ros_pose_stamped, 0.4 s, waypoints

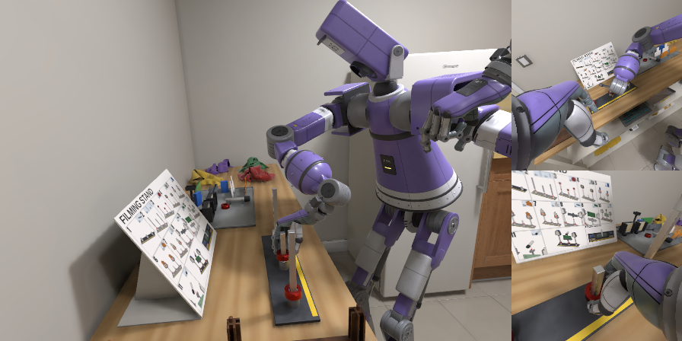R 492 24 856, 41 15 -90, 33 -94 -1, 21, tips 13 21 124, 15 70 125, 7 44 69, -10 40 61. L 258 294 1163, -13 -22 -97, -86 50 0, 29, tips 15 -16 124, 15 -78 125, 7 -43 74, -10 -40 66. Base. Camera 858 626 1283, -43 -87 -25, -89 46 -6
right_pose: {position: {x: 0.4919, y: 0.0237, z: 0.8560}, orientation: {x: -0.960, y: -0.165, z: -0.221, w: 0.041}}
right_gripper: {position: 0.0207}
right_thumb: {thumb_x: 0.0129, thumb_y: 0.0212, thumb_z: 0.1239}
right_index: {index_x: 0.0153, index_y: 0.0701, index_z: 0.1251}
right_middle: {middle_x: 0.0067, middle_y: 0.0438, middle_z: 0.0691}
right_ring: {ring_x: -0.0097, ring_y: 0.0405, ring_z: 0.0610}
left_pose: {position: {x: 0.2583, y: 0.2936, z: 1.1634}, orientation: {x: 0.494, y: -0.860, z: 0.062, w: 0.110}}
left_gripper: {position: 0.0295}
left_thumb: {thumb_x: 0.0148, thumb_y: -0.0160, thumb_z: 0.1240}
left_index: {index_x: 0.0148, index_y: -0.0776, index_z: 0.1252}
left_middle: {middle_x: 0.0066, middle_y: -0.0434, middle_z: 0.0741}
left_ring: {ring_x: -0.0098, ring_y: -0.0402, ring_z: 0.0662}
base: {forward: 0.0000, left: 0.0000, turn_left: 0.000}

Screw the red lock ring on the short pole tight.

right_pose: {position: {x: 0.4918, y: 0.0265, z: 0.8550}, orientation: {x: -0.947, y: 0.230, z: -0.219, w: -0.055}}
right_gripper: {position: 0.0058}
right_thumb: {thumb_x: 0.0169, thumb_y: 0.0281, thumb_z: 0.1227}
right_index: {index_x: 0.0161, index_y: 0.0641, index_z: 0.1242}
right_middle: {middle_x: 0.0067, middle_y: 0.0438, middle_z: 0.0661}
right_ring: {ring_x: -0.0097, ring_y: 0.0415, ring_z: 0.0573}
left_pose: {position: {x: 0.2588, y: 0.2938, z: 1.1632}, orientation: {x: 0.494, y: -0.860, z: 0.063, w: 0.110}}
left_thumb: {thumb_x: 0.0142, thumb_y: -0.0155, thumb_z: 0.1240}
left_index: {index_x: 0.0148, index_y: -0.0777, index_z: 0.1252}
left_middle: {middle_x: 0.0066, middle_y: -0.0432, middle_z: 0.0738}
left_ring: {ring_x: -0.0099, ring_y: -0.0401, ring_z: 0.0654}
